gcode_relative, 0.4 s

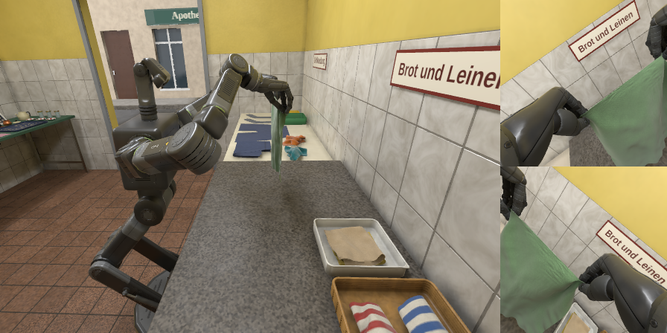R 515 -116 432, 39 13 -91, 87 27 41, 0, tips 13 47 123, 21 52 126, 3 53 126, -13 47 121, -28 49 109. L 516 119 431, 36 -21 -91, -89 22 -41, 0, tips 14 -44 124, 22 -50 126, 5 -48 125, -12 -46 122, -28 -49 110. Base. Camera 376 -971 604, 2 91 -41, 100 -3 -3

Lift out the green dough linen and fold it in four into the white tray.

T1 G91 G1 X2.6 Y-0.6 Z-37.7 A-0.1 B0.5 C-0.1 S0.0
T2 G91 G1 X2.9 Y0.0 Z-37.7 A0.0 B0.5 C0.0 S0.0
